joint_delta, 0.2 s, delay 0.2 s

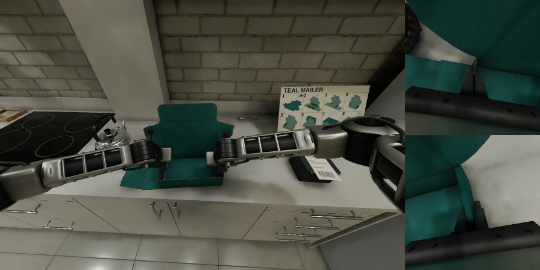R joints 79 26 -107 103 -134 69 90, 474 -68 854, 45 1 -89, 2 -100 0, 11. L joints 57 45 -81 112 -152 73 74, 496 164 876, 60 1 -80, 2 -100 0, 2. Torso joints 444. Base. Head 0 41. Camera 124 0 1325, 75 0 -66, 0 -100 0

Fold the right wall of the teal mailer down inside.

R490494497490491498507497 L499499499499498497499498 B500500500
